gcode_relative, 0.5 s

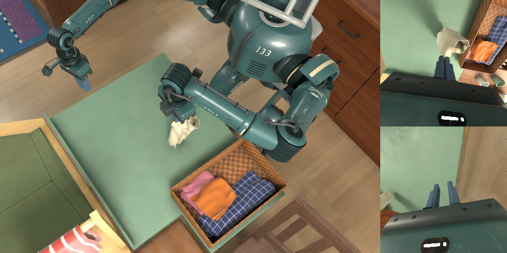R 587 -281 100, 0 26 -97, 25 -93 -25, 20. L 448 61 253, -1 0 -100, 0 100 0, 2. Base. Camera 734 437 1212, -28 -31 -91, -79 61 4

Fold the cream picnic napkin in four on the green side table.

T2 G91 G1 X-0.9 Y-18.0 Z-43.5 A0.0 B0.0 C0.0 S0.0
